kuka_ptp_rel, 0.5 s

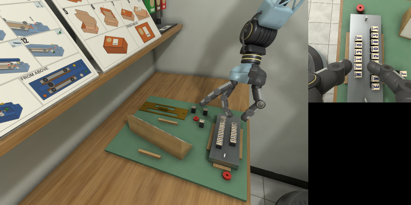R joints 0 39 -11 118 -118 -44 120, 635 54 124, 5 51 -86, 100 -4 4, 25, tips 0 -25 176, 30 124 157, 0 23 178, -30 124 157. Torso joints 626. Camera 696 589 511, 37 -74 -56, -91 -40 -8

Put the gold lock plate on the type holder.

GRIP(152.3)
SET_thumb({thumb_x 0.0, thumb_y -67.2, thumb_z -0.7})
SET_index({index_x 0.0, index_y 0.9, index_z -0.6})
SET_middle({middle_x 0.0, middle_y 63.5, middle_z 0.0})
